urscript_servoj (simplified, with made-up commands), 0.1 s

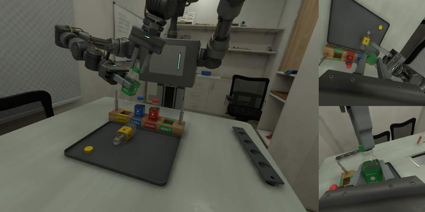R joints 98 39 -109 112 -5 8 -96, 541 -13 254, 17 92 -34, 98 -16 6, 45. L joints 134 7 -126 91 -33 43 20, 541 3 318, 0 -34 -94, 19 -92 33, 30. Torso joints 641. Base. Camera 1042 237 370, -91 -25 -33, -30 95 9
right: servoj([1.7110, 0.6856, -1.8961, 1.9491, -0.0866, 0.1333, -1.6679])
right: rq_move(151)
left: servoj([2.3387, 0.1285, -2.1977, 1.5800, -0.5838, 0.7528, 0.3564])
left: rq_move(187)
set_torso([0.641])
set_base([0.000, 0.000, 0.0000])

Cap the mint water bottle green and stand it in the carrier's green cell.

right: servoj([1.7112, 0.6650, -1.8939, 1.8733, -0.0991, 0.2848, -1.6663])
right: rq_move(156)
left: servoj([2.3671, 0.1105, -2.2675, 1.5868, -0.4824, 0.7707, -0.0964])
left: rq_move(254)
